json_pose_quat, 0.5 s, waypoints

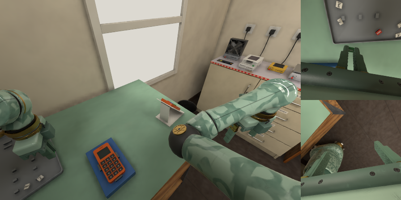R 402 -424 47, 0 0 -100, 2 -100 0, 110. L 475 264 65, 1 0 -100, 96 27 1, 13. Base. Camera 204 -18 461, 75 -17 -63, -21 -98 0
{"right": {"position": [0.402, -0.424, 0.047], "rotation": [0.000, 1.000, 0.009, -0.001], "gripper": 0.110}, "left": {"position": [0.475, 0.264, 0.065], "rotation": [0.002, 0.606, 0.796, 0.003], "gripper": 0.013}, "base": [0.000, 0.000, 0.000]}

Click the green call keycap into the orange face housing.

{"left": {"position": [0.433, 0.145, 0.065], "rotation": [0.001, 0.896, 0.444, 0.000], "gripper": 0.000}}
